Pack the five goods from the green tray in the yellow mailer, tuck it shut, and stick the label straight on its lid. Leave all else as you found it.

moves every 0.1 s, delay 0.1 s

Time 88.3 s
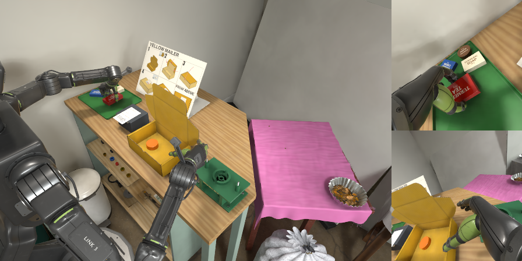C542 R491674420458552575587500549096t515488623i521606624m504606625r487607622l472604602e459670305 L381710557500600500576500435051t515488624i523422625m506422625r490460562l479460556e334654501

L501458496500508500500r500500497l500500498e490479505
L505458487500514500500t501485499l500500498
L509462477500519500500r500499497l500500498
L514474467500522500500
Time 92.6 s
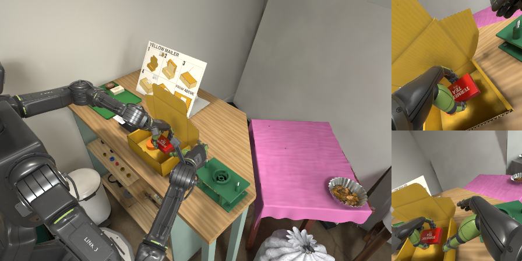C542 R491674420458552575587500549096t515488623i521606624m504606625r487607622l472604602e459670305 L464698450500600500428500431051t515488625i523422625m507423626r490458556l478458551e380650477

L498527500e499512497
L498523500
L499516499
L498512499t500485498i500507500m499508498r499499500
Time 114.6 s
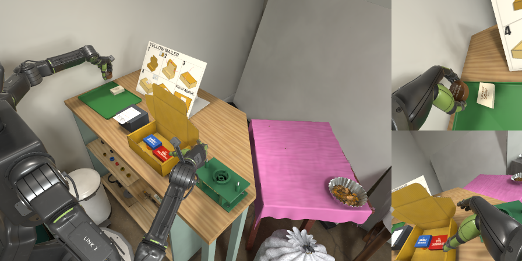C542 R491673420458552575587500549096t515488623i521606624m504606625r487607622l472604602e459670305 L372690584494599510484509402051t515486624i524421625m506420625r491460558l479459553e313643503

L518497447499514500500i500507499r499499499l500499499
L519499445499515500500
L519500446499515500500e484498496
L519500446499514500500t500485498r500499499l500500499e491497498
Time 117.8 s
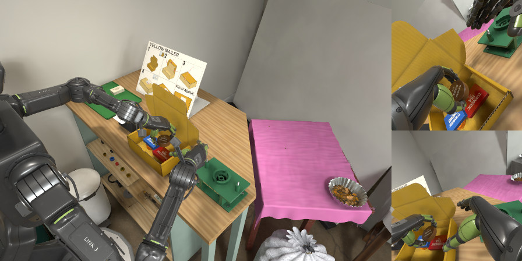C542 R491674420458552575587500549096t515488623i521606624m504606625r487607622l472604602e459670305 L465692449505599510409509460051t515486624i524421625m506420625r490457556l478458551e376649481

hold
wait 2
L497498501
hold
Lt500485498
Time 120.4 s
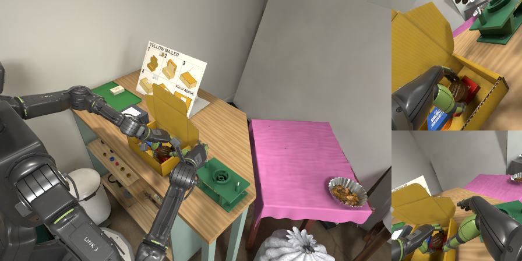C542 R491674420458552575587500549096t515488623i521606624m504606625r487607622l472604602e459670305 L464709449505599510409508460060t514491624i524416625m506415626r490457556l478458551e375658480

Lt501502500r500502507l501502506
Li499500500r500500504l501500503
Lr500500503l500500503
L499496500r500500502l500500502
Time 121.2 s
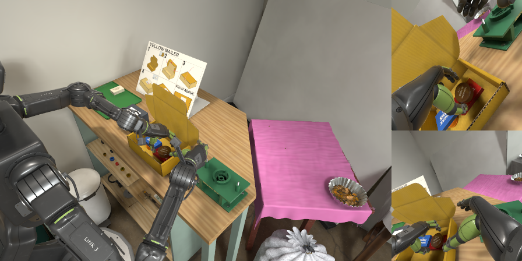C542 R491674420458552575587500549096t515488623i521606624m504606625r487607622l472604602e459670305 L463699449505599509409509460067t515494624i523413625m506412626r490459565l478460558e375654481

L475468518500496499500r500501501
L465482529499493499500
L460492535499492498500
L458498536499492498500
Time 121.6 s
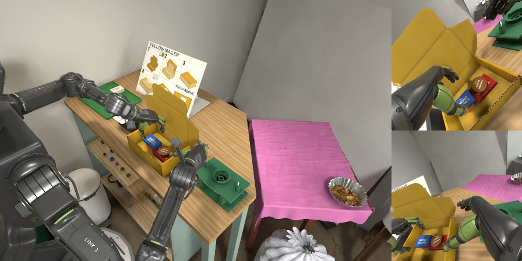C542 R491673420458552575587500549096t515488623i521606624m504606625r487607622l472604602e459670305 L451687458507599509412510453067t515494624i523413625m506412626r490460566l479460559e367647489

L458500536499491499500e457501522
L459500536499491499500e456499519
L459499536499492499500e454499516
L458499536499492499500e452500513
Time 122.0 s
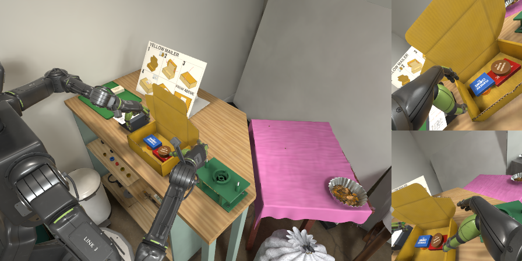C542 R491674420458552575587500549096t515488623i521606624m504606625r487607622l472604602e459670305 L433687474508599509420512442067t515494624i523413625m506412626r490460566l479460559e348648499

L459499535499491498500e453499509
L459500536499491498500e451498506
L460499536499491498500
L461499538499490498500
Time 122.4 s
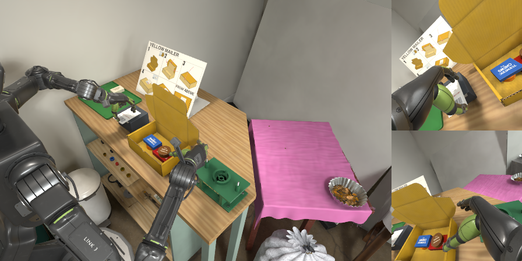C542 R491674420458552575587500549096t515488623i521606624m504606625r487607622l472604602e459670305 L415687490510599508429513431067t515494624i523413625m506412626r490460566l479460559e325648503

L465499540499486498500
L468500543498483497500
L473499546498480496500e472495496
L477499546498478495500
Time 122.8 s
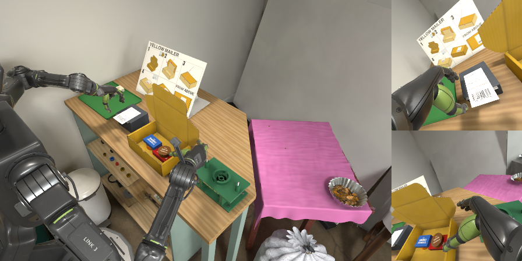C542 R491673420458552575587500549096t515488623i521606624m504606625r487607622l472604602e459671305 L401687509513599508447514417067t515494624i523413625m506412626r490460566l479460559e306647502

L483499543498478495500
L487500541498478495500
L489499541498477495500
L489499540498476495500
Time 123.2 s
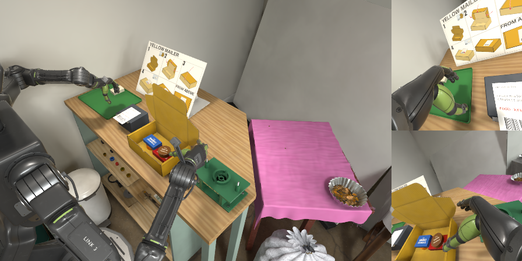C542 R491674420458552575587500549096t515488623i521606624m504606625r487607622l472604602e459670305 L394688528517598510479513403067t515494624i523413625m506412626r490460566l479460559e302647501

L489499539498477495500
L489499540498477495500e512498503
L489499539498477495500
L489498540499477495500
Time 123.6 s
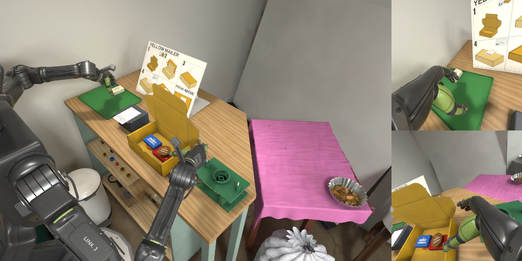C542 R491674420458552575587500549096t515488623i521606624m504606625r487607622l472604602e459671305 L389688546521597513516510402067t515494624i523413625m506412626r490460566l479460559e305647501

L490501541498478495500
L490503542498478495500
L489507542498479496500
L489510541499481496500
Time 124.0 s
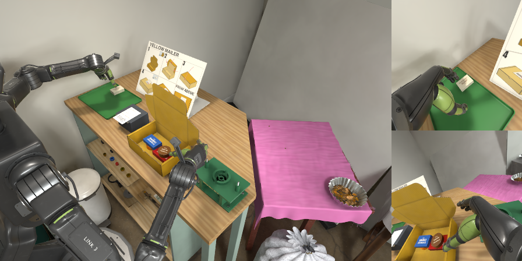C542 R491673420458552575587500549096t515488623i521606624m504606625r487607622l472604602e459671305 L385689565523596517548504412067t515494624i523413625m506412626r490460566l479460559e314648503

L491511537500485497500
L492511530500488498500
L495506518500493498500
L498502507500497499500
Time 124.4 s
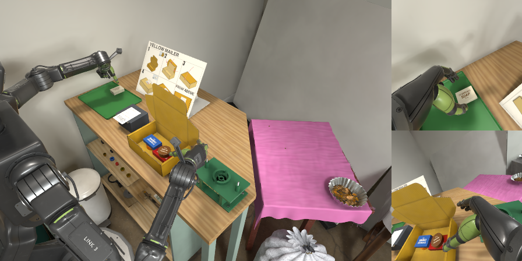C542 R491674420458552575587500549096t515488623i521606624m504606625r487607622l472604602e459671305 L381694580523595520566500425067t515494624i523413625m506412626r490460566l479460559e325650503

hold
hold
hold
L499499500
L499501500
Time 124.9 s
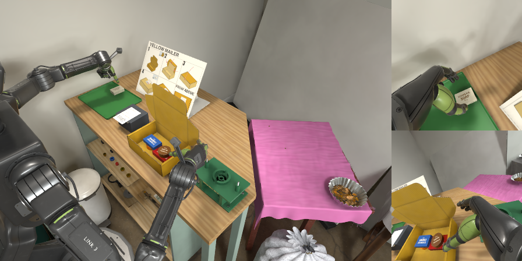C542 R491673420458552575587500549096t515488623i521606624m504606625r487607622l472604602e459671305 L381694581523595520567500426067t515494624i523413625m506412626r490460566l479460559e327650503

L500511500
L502521500
L502525500e505507497
L501523500
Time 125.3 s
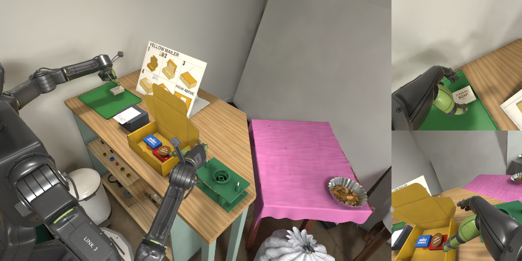C542 R491673420458552575587500549096t515488623i521606624m504606625r487607622l472604602e459671305 L381701581523595520567500426067t515494624i523413625m506412626r490460566l479460559e328652502

L500519500
L499517499
L499514499
L499512499
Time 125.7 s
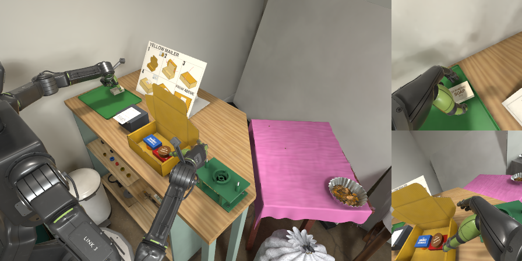C542 R491674420458552575587500549096t515488623i521606624m504606625r487607622l472604602e459670305 L382710581523595520567500426067t515494624i523413625m506412626r490460566l479460559e330655501

L500507500
L500503499
L499500499
hold
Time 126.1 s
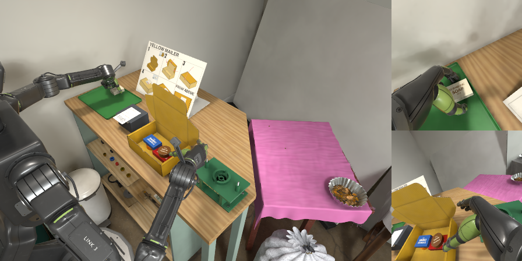C542 R491674420458552575587500549096t515488623i521606624m504606625r487607622l472604602e459670305 L382713581523595520567500426067t515494624i523413625m506412626r490460566l479460559e331657501

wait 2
Rt500511501i500489501m500488500r500488500l500491504 Lt500487500i500512500m500512500
hold
Rt500513501i500487500m500488500r500489500l500494503 Lt500488500i500512500m500512500
Rt500512500i500489500m500488500r500488500l501492503 Lt500491500i500505500
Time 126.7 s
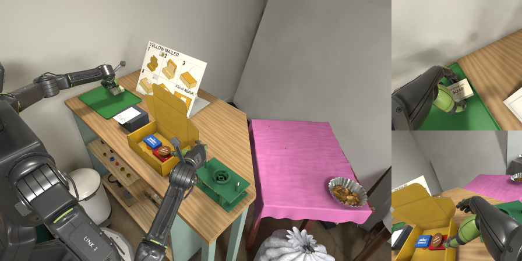C542 R491673420458552575587500549084t515497624i521596626m504597625r488597622l472597606e459670305 L382713582523595520567500426048t515485624i523422625m506421626r490460566l479460559e331657501

Rt500512500i500488500m500488500r500488500l501486503 Lt500501500i501500500m500501500
Rt500511500i500488500m500488500r500489500l500484502 Lt500496499i500502499m500503498r500500499
Rt500506500i500494500m500493500l500494501 Lt500490498i499505499m500505498r500500497l500500497
Rt500504500i500499500m500499500r500494500l500497500 Lt501486498i499506499m500506498
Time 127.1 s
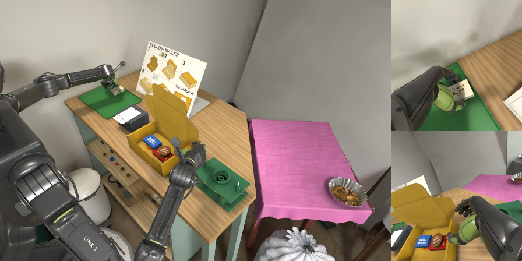C542 R491673420458552575587500549056t515511625i521581625m504582625r488583622l473582609e459670305 L382713582523595520567500426044t515483625i524424625m506425626r490460566l479460559e331657501

Ri500496500m500496500l500497500 Lr500500497
Rt500503500i500496500r500496500 Lt501486497i500508499m500508498r500500497l501500498
Rt500499500i500499500m500499500r500498500 Lr500500497l501499498
Rt500506499i500497499m500499499 Lr500500497l500499498
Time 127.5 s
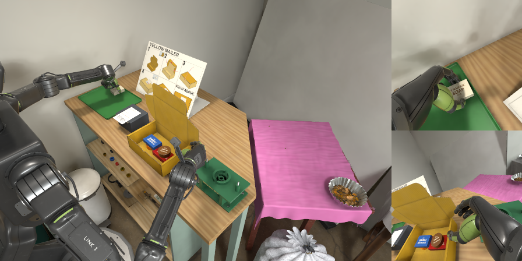C542 R491673420458552575587500549046t515515625i521576625m504577625r488577622l472578609e459670305 L382713582523595520567500426041t515482624i524425625m506425625r490460562l479460556e331657501

Rt500503500i500499500m500499500
Rt500505500i500497500m500498500 Lt501486498i499507499r500499497l500500498
Rt500499500i500501500m500501500 L499491499
Rt500499500i500501500m500499500 L499478499l500499498
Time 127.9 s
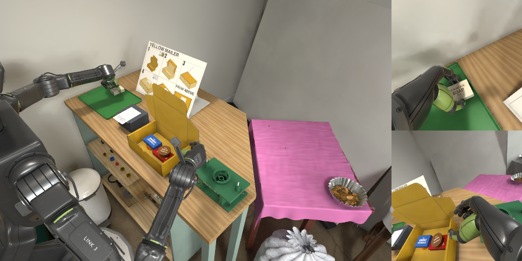C542 R491673420458552575587500549041t515519624i521574625m504576625r488576622l472578609e459670305 L382713582523595520567500426041t515482624i524426625m506426625r491460559l479459553e331657501

L499466499500503500500r499499499
Rm500499500 L500457497500508500500
L500456490500514500500
L503459480500519499500r500499499l500500499e467484503
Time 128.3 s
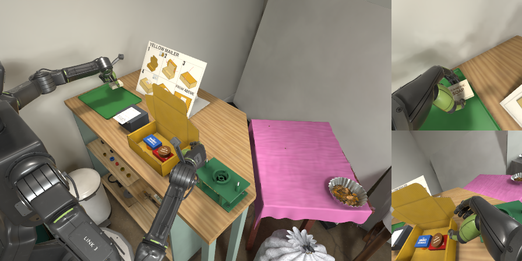C542 R491674420458552575587500549042t515518624i521575625m504575625r488576622l472578609e459670305 L382700581524595519563500422041t515482624i524426625m506426625r490459557l478458552e326652502

L505471469500522500500
L508483461500524500500
L510493456500525500500
L511498453500525500500
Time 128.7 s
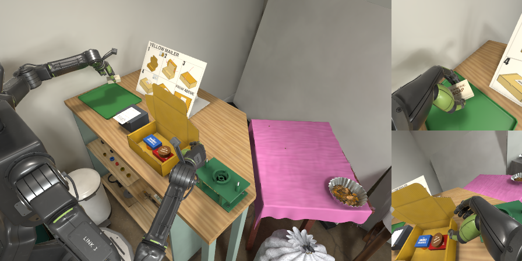C542 R490673420458552575587500549042t515518624i521575625m504575625r488576622l472578609e459670305 L385687569529595511535500406041t515482624i524426625m506426625r490458556l478458551e311648502

L511499452499524500500
L511500452499524500500
L511500453499525499500e480496495
L511500452499525500500
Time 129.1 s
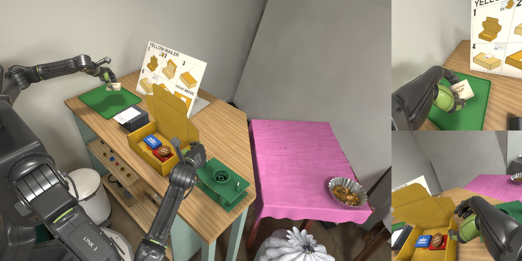C542 R491673420458552575587500549042t515518624i521575625m504575625r488576622l472578609e459670305 L390687548530595500499500400041t515482624i524426625m506426625r490458556l478458551e300648500

L511499453499524500500
L512500452499525500500
L513500452500524500500
L515499452500524499500
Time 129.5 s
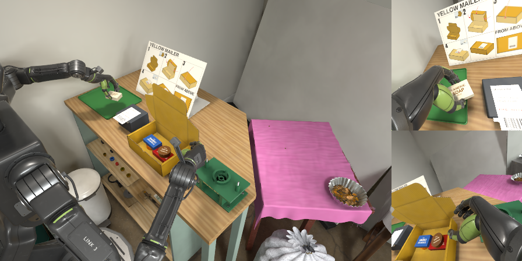C542 R491673420458552575587500549042t515518624i521575625m504575625r488576622l472578609e459670305 L395687526528595488462500408041t515482624i524426625m506426625r490458556l478458551e295647498

L520499453499524499500
L526500453499522500500e519502506
L531500456499519500500
L536499459500517500500
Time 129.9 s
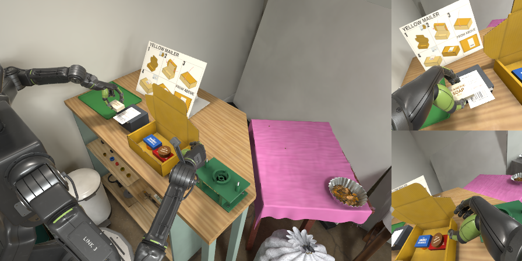C542 R490673420458552575587500549042t515518624i521575625m504575625r488576622l472578609e459671305 L404687505523595479432500426041t515482624i524426625m506426625r490458556l478458551e299648500

L539500462500515500500
L541500465500513500500t502485498m500507499r500499500
R504501502 L542500466500512500500e546504502
R514505507500501500500 L543500466500512499500e549503498
